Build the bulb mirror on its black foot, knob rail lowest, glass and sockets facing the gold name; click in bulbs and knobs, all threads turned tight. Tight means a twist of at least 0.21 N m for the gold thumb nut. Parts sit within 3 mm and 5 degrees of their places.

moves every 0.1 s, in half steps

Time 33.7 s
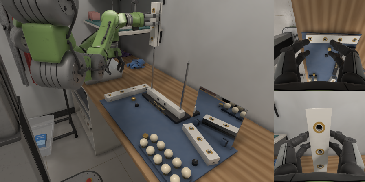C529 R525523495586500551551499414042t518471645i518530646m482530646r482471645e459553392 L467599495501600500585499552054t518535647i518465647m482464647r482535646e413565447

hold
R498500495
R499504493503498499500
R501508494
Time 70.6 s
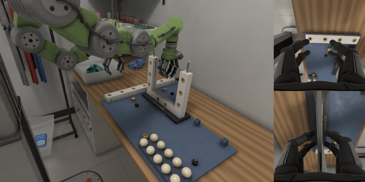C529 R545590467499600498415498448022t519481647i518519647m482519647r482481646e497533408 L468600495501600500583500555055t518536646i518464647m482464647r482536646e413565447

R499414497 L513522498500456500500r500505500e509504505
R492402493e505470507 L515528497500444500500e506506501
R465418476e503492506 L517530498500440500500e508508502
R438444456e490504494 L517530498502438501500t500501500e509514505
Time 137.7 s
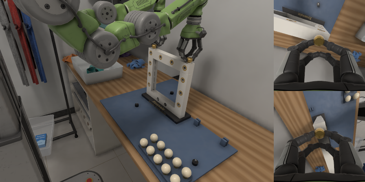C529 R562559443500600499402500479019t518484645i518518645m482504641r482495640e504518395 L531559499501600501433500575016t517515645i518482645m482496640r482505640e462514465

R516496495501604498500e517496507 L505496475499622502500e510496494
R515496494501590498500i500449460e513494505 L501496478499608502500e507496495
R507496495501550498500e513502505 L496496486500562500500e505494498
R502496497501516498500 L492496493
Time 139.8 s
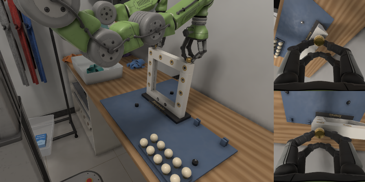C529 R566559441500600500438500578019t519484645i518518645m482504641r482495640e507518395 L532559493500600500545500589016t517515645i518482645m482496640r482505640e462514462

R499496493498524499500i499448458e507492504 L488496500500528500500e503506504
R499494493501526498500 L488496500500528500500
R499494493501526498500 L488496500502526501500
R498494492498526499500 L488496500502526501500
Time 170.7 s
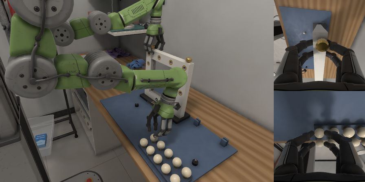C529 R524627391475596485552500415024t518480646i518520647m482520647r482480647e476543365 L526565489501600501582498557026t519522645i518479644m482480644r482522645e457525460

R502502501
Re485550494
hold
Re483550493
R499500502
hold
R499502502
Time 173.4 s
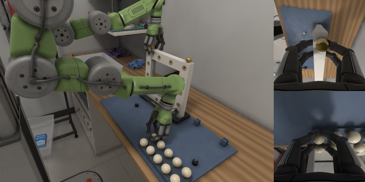C529 R523634390476596485552499415000t522496642i518510645m482504643r482493643e475548364 L526565489501600501582498557026t519522645i518479644m482480644r482522645e457525460

R501496503i500466478m500474482r500530481e498506499
R499474502e491506495
R500448504t497515491i500467479m500475483r500529482e484496491
R497432517504500493500t497516490i500465477m500473481r500531480e473494487 Le498514499
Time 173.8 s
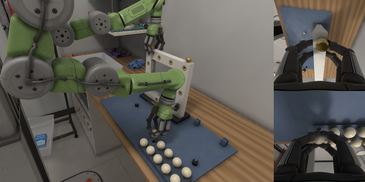C529 R523626391477596485552500415000t522496642i518510645m482504643r482493643e473548363 L526565489501600501582498556026t519522645i518479644m482480644r482522645e458525460

R493426533511500485500t496519487i500462472m500469477r500535475
R489430556518500471500t496522485i500459468m500466473r500538471
R487434576525498459500t496523483i500457465m500464470r500539469
R485434588531498453500m500464471
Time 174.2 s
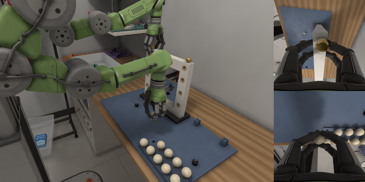C529 R522611404502600501553499415000t522496642i518509645m482504642r482493643e462547358 L526565489501600501583498556026t519522645i518480644m482480644r482522645e458525460

R485432592535498451500i500457466
R484432594536498449500
R485432597535498446500t496524483i500457464m500464469r500540468
R485430600535498446500
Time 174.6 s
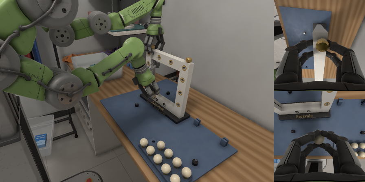C529 R519596425539588525554500416000t522496642i518509645m482504643r482493643e450550349 L526565489501600501583498556026t519522645i518480644m482480644r482522645e458525460

R487432601537498447500
R486432602538498445500
R486432602536496444500
R487434601536496444500
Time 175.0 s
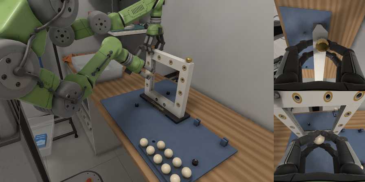C529 R517579447569557546556500417000t522496642i518509645m482504643r482493643e450556347 L526565489501600501582498556026t519522645i518480644m482480644r482522645e458525460

R490436600537498447500t496523484i500457466m500464471r500539469
R500452585528498458500
R516474562515496477500
R522492535506498490500
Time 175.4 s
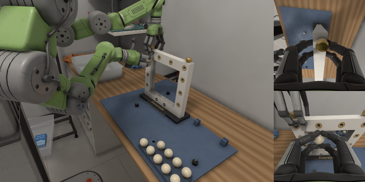C529 R518569463579530554557500418000t522496642i518509645m482504643r482493643e452561354 L526565489501600501583498556026t519522645i518479644m482480644r482522645e458525460

hold
R505502503
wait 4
Rm500465471r500539470
hold
R502502501
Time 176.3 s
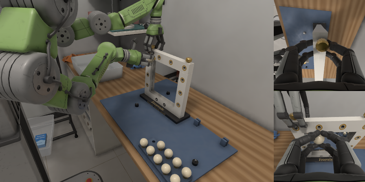C529 R519570464579529554557500418000t522496642i518509645m482504643r482493643e452562356 L526565489501600501582498556026t519522645i518480644m482480644r482522645e458525460

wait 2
R503502504
R515500511498504503500
R525500516496508507500
R526498519
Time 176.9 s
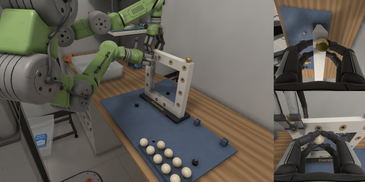C529 R522569465580531552554500416000t522496642i518509645m482504643r482493643e454561360 L526565489501600501582498557026t519522645i518480644m482480644r482522645e458525460

R521500516
R513502510
hold
hold
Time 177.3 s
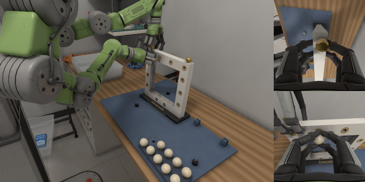C529 R525569467580532551554500416000t522496642i518509645m482504643r482493643e455561362 L526565489501600501582498556026t519522645i518480644m482480644r482522645e458525460

hold
R506500506
R513500510
R516502512
R519500515
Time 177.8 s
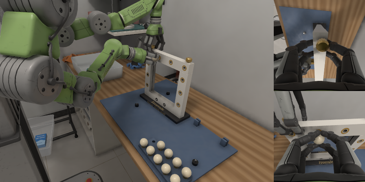C529 R526570468580532551554500416000t522496642i518509645m482504642r482493643e455561363 L526565489501600501582498556026t519523645i518480644m482480644r482523645e458525460

R524500518
R529500521t496523484i500456465m500464470r500540469
Rt496524483i500455463m500463468r500541467
Rt496524482i500455462m500462467r500542466 Li500546468m500545469r500447465
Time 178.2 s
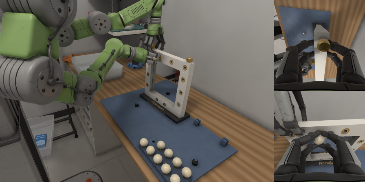C529 R527569469580532551554500416000t522497641i518509645m482503642r482493643e455560365 L526565489502600502582497557026t519524645i518482643m482482643r482525645e458525460

R515504511t496525482
R508504507
R503502502
R500502500
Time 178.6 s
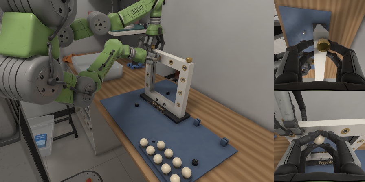C529 R526569468580532551554500416000t522497641i518509645m482503642r482493643e455561364 L526566489502600502582497557026t519523645i518481643m482481643r482524645e457525459

R497502501
hold
hold
R502500501
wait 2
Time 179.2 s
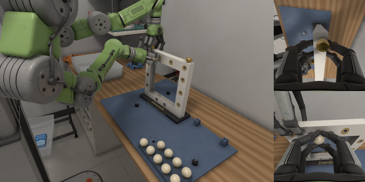C529 R526569468580532551554500416000t522497641i518509645m482503642r482493643e455561363 L526566489502600501582498557026t519523644i518480643m482481643r482523644e457525459

hold
Rt498523484i500457466m500465470r500539469
Rt498511493i500472482m500479486r500525485
Rt497492502i500497497m500505500r500499499
Rt496480506i500512502m500519504r500486503
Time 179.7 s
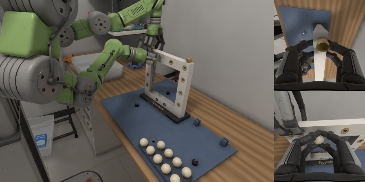C529 R526569468580532551554500416000t522498641i518509644m482503642r482491643e455561363 L526566489502600501582498557026t519523644i518481643m482481643r482523644e457525459

Rt496478507i500514503m500522505r500485504
Rt496477506i500514503m500521505r500485504
R501502507t496482504i500505501m500507502r500485504
Rt498494501m500499500r500492502
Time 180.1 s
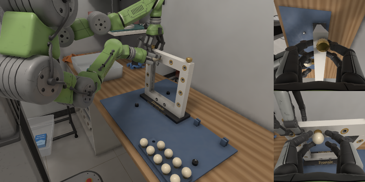C529 R526569468580532551554500416034t518473647i518523647m482525647r482476647e455561363 L526566489502600501582498557026t519523644i518480643m482481643r482523644e457525459

R501502503t500504500i500499500r500501500
Rt501507499r500505499
hold
hold
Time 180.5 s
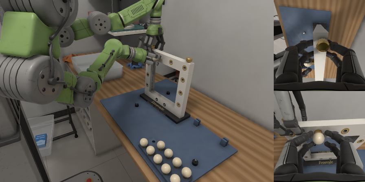C529 R526569468580532551554500416029t518477647i518522647m482522647r482477647e455561363 L526566489502600501582498557026t519523644i518481643m482481643r482523644e457525459

R481494489
R463490472499500502500t500502499i500498499m500498499r500502499
R468502455491500511500t500502500i500498500m500498500r500502500
R484520438486502522500t500501500i500499500
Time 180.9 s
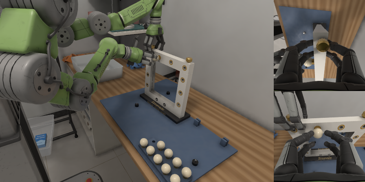C529 R520569462579536550554500416025t518479646i518521647m482521646r482479646e453560358 L526566489502600501582498557026t519523644i518481643m482481643r482523644e457525459

R501544420479502534500
R514558409475502541500
R519564405473502544500
R520566403470500545500e492488486
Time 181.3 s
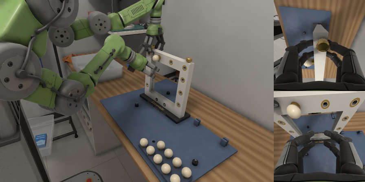C529 R522581443565564541553500415025t518479647i518521647m482520647r482480647e450556349 L526566489502600501582498557026t519523644i518481643m482481643r482523644e457525460

R519564405470500545500e497496501
R519566405469502547500e505500512
R521566406470502545500e513498521
R522568404472502546500e524498527
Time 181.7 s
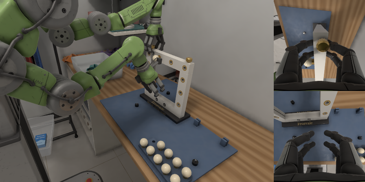C529 R525595421539589525553500415025t518479647i518521647m482520647r482480647e451555350 L526566489502600501582498557026t519523644i518481643m482481643r482523644e457525459

R522568404471502548500e535498531
R520568403469502547500
R522568404468502544500
R522568404468500544500
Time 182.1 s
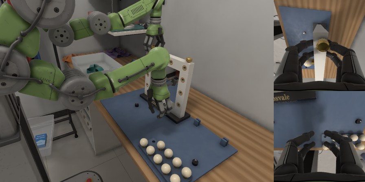C529 R528610400506600505552501415025t518479647i518521647m482520647r482480647e460554356 L526566489502600501582498557026t519523644i518481643m482481643r482523644e457525459

R522568407471500543500
R520564415473502540500
R513554441480502528500
R506544469488500514500
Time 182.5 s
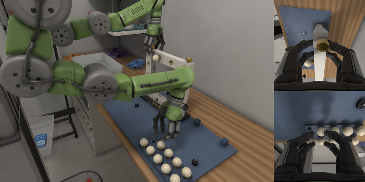C529 R531624382477597487552501414025t518479647i518521647m482520647r482480647e475552361 L526566489502600501582498557026t519523644i518480643m482481643r482523644e457525459

R501526489
hold
hold
hold
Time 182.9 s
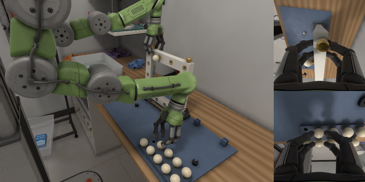C529 R531627380476596485552500415025t518479647i518521647m482520647r482480647e476553361 L526566489502600501582498557026t519523644i518480643m482481643r482523644e457525459

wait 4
R501500503
hold
hold
hold
R496518500499500502500
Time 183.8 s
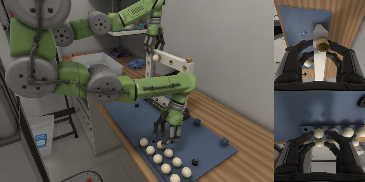C529 R531627380476596485552500415025t518479647i518521647m482520647r482480647e476553361 L526566489502600501582498557026t519523644i518480643m482481643r482523644e457525459

R490534497
R494534499
R499526502
R499516502
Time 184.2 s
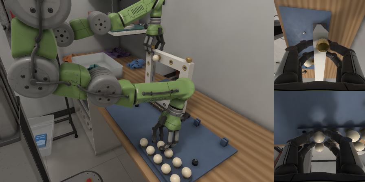C529 R530633380475596485552500415025t518479647i518521647m482520647r482480647e476555361 L526566489502600501582498557026t519523644i518480643m482481643r482523644e457525459

R499506502
hold
Rt500503500i500497500m500497500r500503500
Rt500505500i500495500m500494500r500506500
Rt500505500i500495500
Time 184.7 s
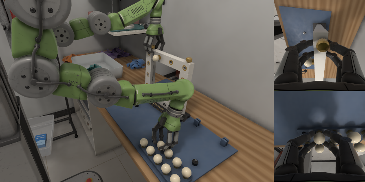C529 R530634380475596485552500415020t518482647i518518647m482518647r482482647e476556361 L526566489502600501582498557026t519523644i518480643m482481643r482523644e457525459

Rt500505500i500495500m500494500r500506500
Rt500505500i500495500m500495500r500505500
Rt500507497i500489496m500489496r500511496
Rt500522488i500468482m500467481r500532481
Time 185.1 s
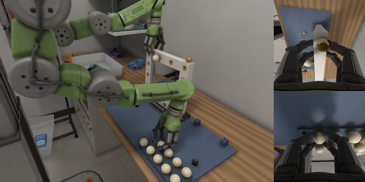C529 R530634380475596485552500415011t518487647i518514647m482514647r482487647e476556361 L526566489502600501582498557026t519523644i518480643m482481643r482523644e457525459

Rt500534477i500454464m500453463r500546463
Rt500534476i500453461m500456463r500543464
Rt499533478i500453463m500463472r500539469
Rt498527484i500459472m500471481r500533477
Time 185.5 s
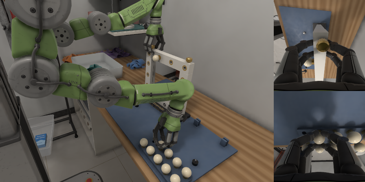C529 R529634380475596485552500415000t522496642i518510645m482504643r482494643e476556361 L526566489502600501582498557026t519523644i518480643m482481643r482523644e457525459

Rm500467476r500535475
Rt496520486i500459470m500465473r500537472
R501496503t496522485i500458468m500464471r500538470
R501472503t496520487i500460471m500466474r500537473
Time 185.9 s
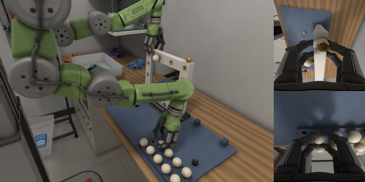C529 R529633380475596484552500415000t522497642i518511645m482504643r482494643e476556361 L526566489502600501582498557026t519523644i518480643m482481643r482523644e457525459

R503446504501500498500t496519488i500461473m500468476r500535475
R501432514507500492500t496515491i500465478m500472481r500531480
R498428529512500484500t496517490i500464476m500470479r500532478
R495426554520498468500t496516490i500465477m500472480r500531479e437486481 Le500514500
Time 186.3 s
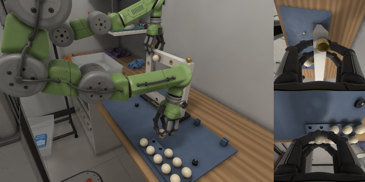C529 R530618384485598491552500415000t522497642i518510645m482504643r482494644e471552359 L526566489502600501582498557026t519523644i518480643m482481643r482523644e457525459

R494426577530498455500t496515491i500466479m500473482r500530481
R493428586533498450500t496514492i500468480m500474483r500528482
R493430586534498448500t496513493i500469482m500476485r500527484
R492430587537498447500t496512493i500470482r500526484
